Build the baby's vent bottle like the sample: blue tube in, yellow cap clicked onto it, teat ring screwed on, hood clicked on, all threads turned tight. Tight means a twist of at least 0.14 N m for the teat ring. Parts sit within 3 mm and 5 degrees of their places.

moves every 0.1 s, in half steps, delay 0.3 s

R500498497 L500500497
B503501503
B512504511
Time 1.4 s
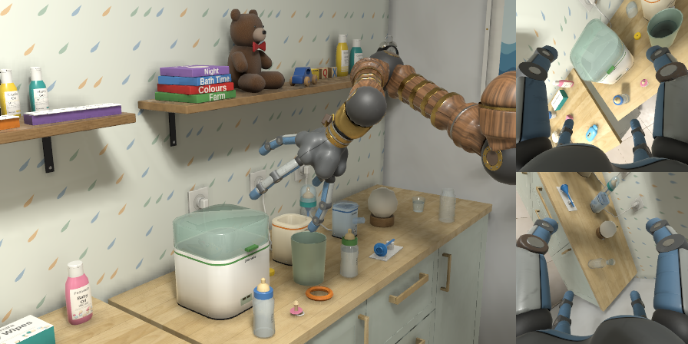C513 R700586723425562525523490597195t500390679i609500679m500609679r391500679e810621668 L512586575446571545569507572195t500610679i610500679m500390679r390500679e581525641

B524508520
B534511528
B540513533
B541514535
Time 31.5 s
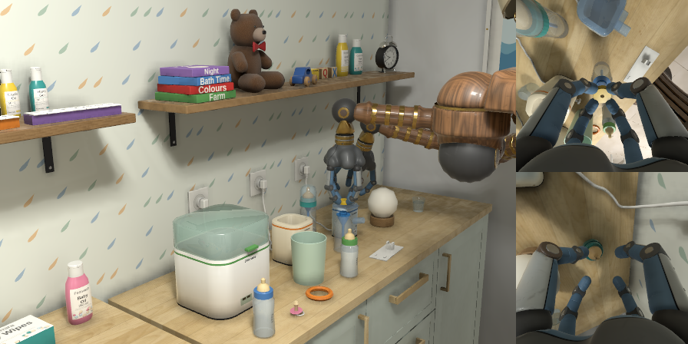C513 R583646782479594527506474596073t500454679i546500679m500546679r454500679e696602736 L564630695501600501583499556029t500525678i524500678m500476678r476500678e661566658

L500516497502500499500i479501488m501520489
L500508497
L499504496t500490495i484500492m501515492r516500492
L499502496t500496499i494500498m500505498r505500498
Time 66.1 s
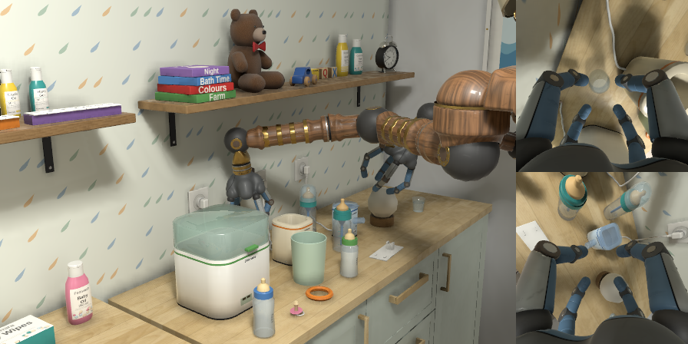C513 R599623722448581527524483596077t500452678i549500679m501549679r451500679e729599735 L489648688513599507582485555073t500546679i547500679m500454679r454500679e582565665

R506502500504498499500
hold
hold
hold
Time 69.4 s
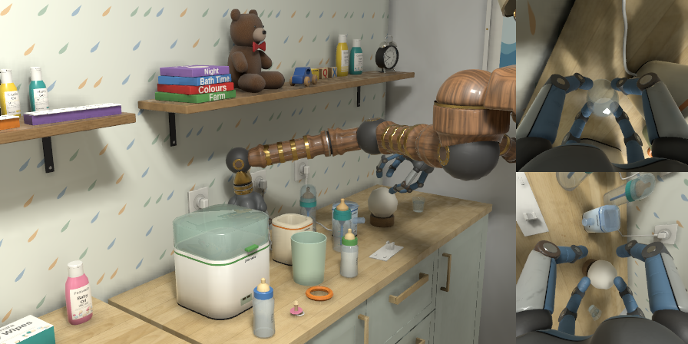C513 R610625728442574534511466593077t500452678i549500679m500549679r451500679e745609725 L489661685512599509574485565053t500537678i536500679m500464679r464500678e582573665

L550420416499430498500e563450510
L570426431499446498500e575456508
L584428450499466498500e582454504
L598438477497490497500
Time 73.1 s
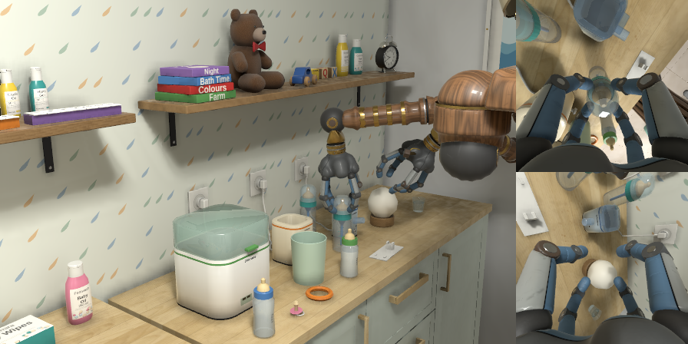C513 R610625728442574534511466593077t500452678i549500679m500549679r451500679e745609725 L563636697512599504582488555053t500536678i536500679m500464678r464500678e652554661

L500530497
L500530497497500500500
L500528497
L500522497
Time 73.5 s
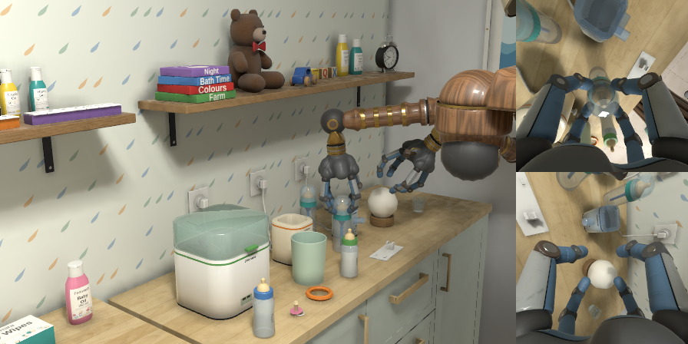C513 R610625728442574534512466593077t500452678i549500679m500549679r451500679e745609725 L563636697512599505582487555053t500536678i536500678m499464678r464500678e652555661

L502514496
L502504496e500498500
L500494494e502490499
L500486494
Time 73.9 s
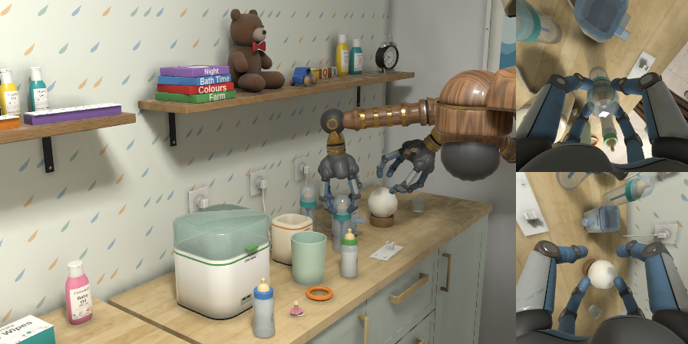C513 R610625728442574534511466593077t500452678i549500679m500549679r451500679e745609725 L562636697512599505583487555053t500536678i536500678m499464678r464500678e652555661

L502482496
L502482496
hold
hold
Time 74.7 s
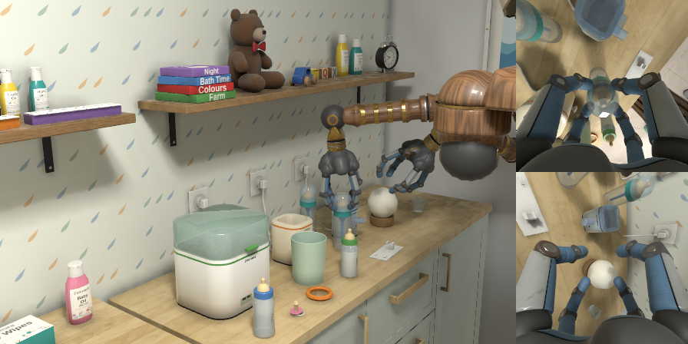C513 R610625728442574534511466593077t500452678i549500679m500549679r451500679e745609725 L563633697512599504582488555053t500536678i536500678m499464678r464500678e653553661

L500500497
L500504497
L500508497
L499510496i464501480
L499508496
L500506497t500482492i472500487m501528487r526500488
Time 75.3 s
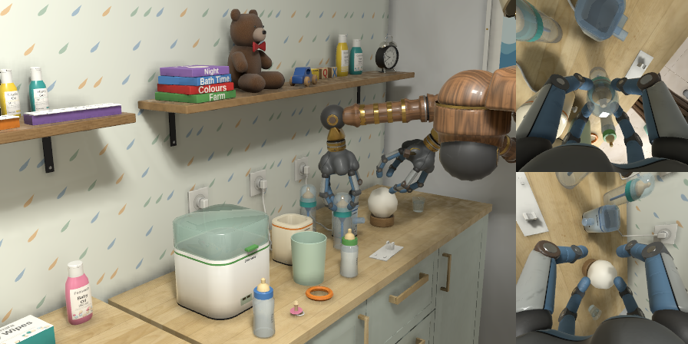C513 R610625728442574534511466593077t500452678i549500679m500549679r451500679e745609725 L563634697512599504582488555053t500536678i536500678m499464678r464500678e653553661

L500502497t500494498i490500497m500510497r509500497
Lt500501500i500499500m500499500r499500500
Lt500501500i501500500r499500500
Lt500501499i501500499m500499499r499500499
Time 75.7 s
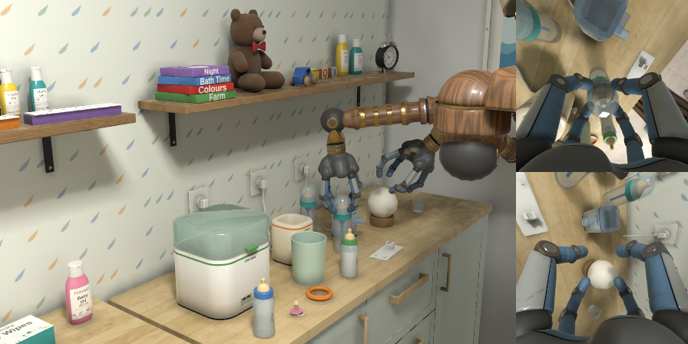C513 R610625728442574534511466593077t500452678i549500679m500549679r451500679e745609725 L563636697512599504582488555053t500537678i536500678m500464678r464500678e653554661

Lt500502499i502500499m500499499r499500499
Lt500506500i507500500m500493500r495500500
Lt500509501i510500500m500491500r491500501
Lt500505501i507500500r493500501
Li503500500m501497500
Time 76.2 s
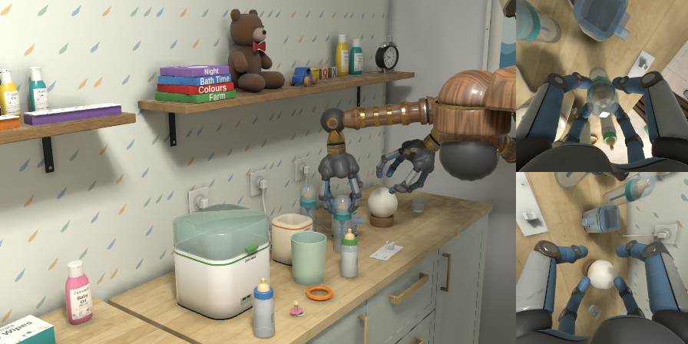C513 R610625728442574534511466593077t500452678i549500679m500549679r451500679e745609725 L563636697512599504582488555060t500540678i539500678m499461678r461500678e653554661

hold
L500496497
L500492497t500501500
hold
hold
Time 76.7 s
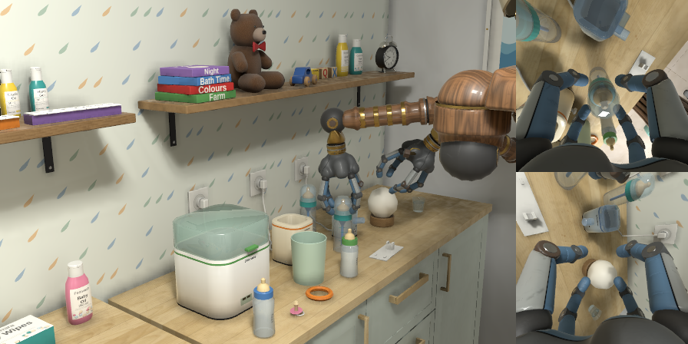C513 R610625728442574534511466593077t500452678i549500679m500549679r451500679e745609725 L563636697512599504582488555074t500546679i547500679m500453678r453500679e653554661

hold
hold
hold
L497500497
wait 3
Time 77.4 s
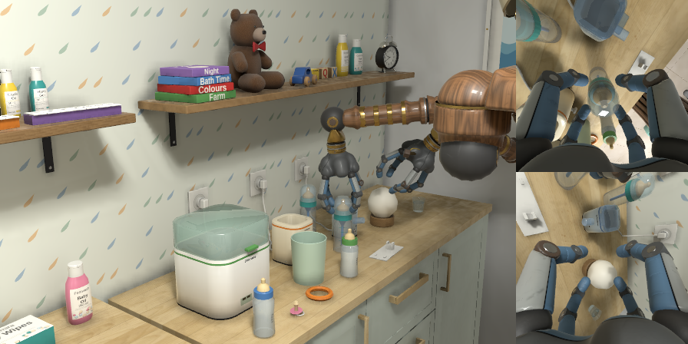C513 R610625728442574534511466593077t500452678i549500679m500549679r451500679e745609725 L563635697512599504582488555074t500547679i547500679m500453678r453500679e653554661

L499490496
L499478496
L500460497
L500446497e497468497
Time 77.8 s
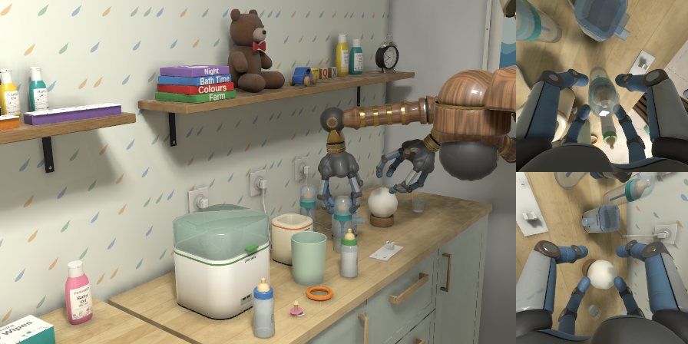C513 R610625728442574534511466593077t500452678i549500679m500549679r451500679e745609725 L562635697512599504582488555074t500547679i547500679m500453678r453500679e652554661

L495428491505500503500e502458493
L489414483514498507500e511456488
L481404471523498512500e523450481
L475400461534498519500e532446473
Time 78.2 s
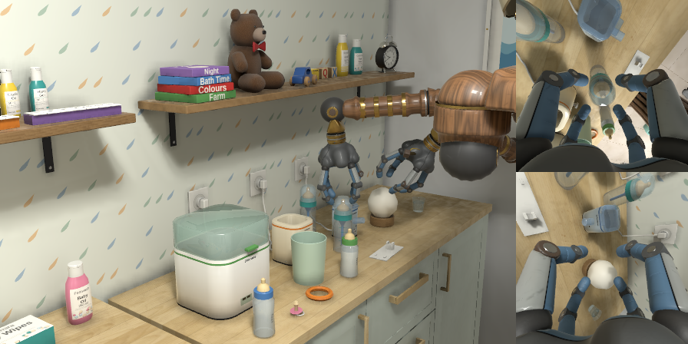C513 R610625728442574534511466593077t500452678i549500679m500549679r451500679e745609725 L562626697511599504583488555074t500547679i547500679m500453678r453500679e653549660

L466398450542498522500e532448470
L461398447545496522500e526458475
L456398445544496521500e508490494
L453400448540498519500e491490502
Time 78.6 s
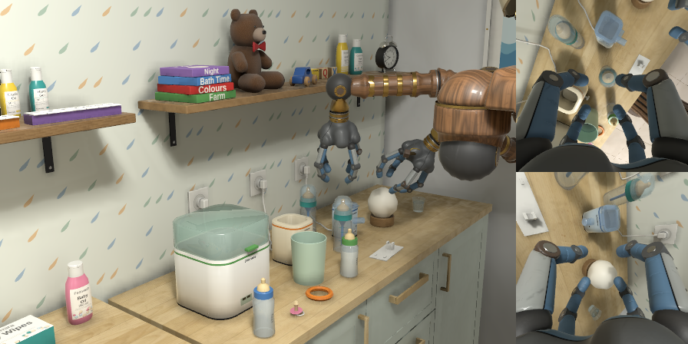C513 R610625728442574534511466593077t500452678i549500679m500549679r451500679e745609725 L557604691501597526583485553074t500547679i547500679m500453678r453500679e658538655

L454408452534498516500e477486507
L460418458527498511500e463496515
L469440469518500506500e464498517
L479464481511500504500
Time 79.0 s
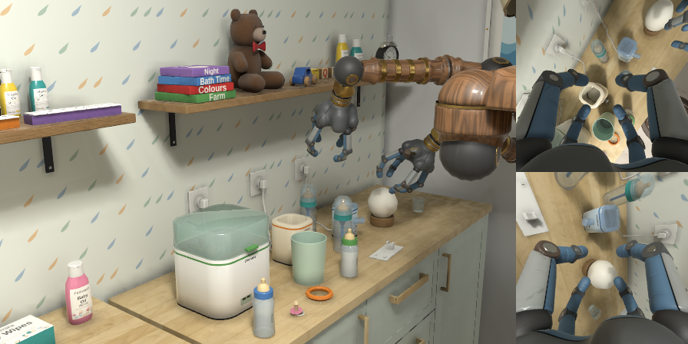C513 R610625728442574534511466593077t500452678i549500679m500549679r451500679e745609725 L547582681486583555585481550074t500547679i547500679m500453678r453500679e661531652

L491482489
L498494494
hold
hold
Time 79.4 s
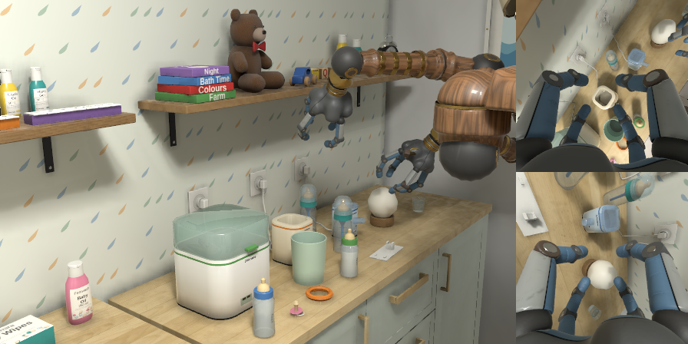C513 R610625728442574534511466593077t500452678i549500679m500549679r451500679e745609725 L541570676482574565585479548074t500547679i547500679m500453678r453500679e654529654

hold
hold
hold
hold
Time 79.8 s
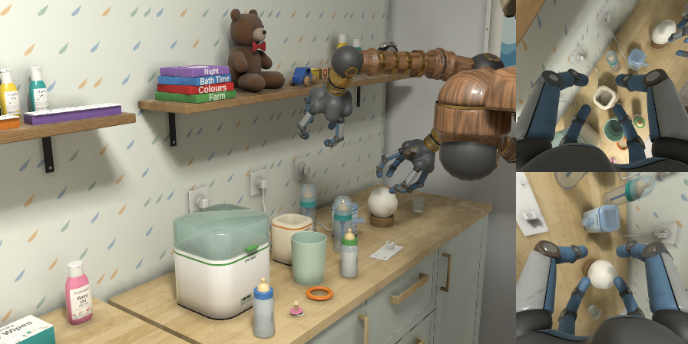C513 R610625728442574534511466593077t500452678i549500679m500549679r451500679e745609725 L541570676482574564585479548074t500547679i547500679m500453678r453500679e654528654

hold
hold
hold
hold
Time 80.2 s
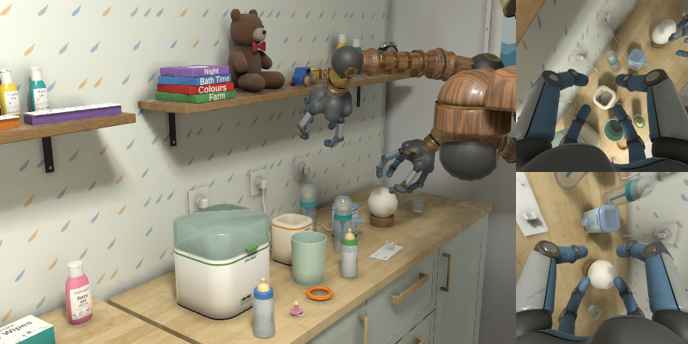C513 R610625728442574534511466593077t500452678i549500679m500549679r451500679e745609725 L541570676482574564585479548074t500547679i547500679m500453678r453500679e654528654

hold
hold
hold
hold
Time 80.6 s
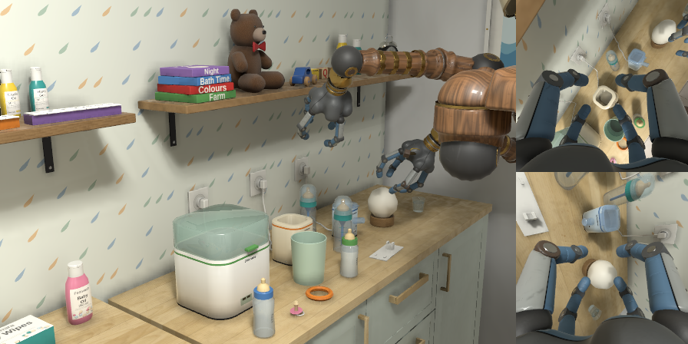C513 R610625728442574534511466593077t500452678i549500679m500549679r451500679e745609725 L541570676482574564585479548074t500547679i547500679m500453678r453500679e654528654

done
